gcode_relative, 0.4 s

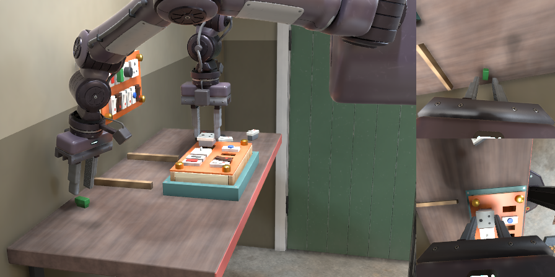R 428 -57 92, 0 -1 -100, -100 -1 0, 39. L 619 224 49, 23 -8 -97, 32 95 0, 29. Base. Camera 98 1119 432, 26 -92 -28, -96 -26 -3

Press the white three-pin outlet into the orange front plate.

T1 G91 G1 X0.6 Y-0.1 Z-9.0 A0.0 B0.0 C0.0 S29.2
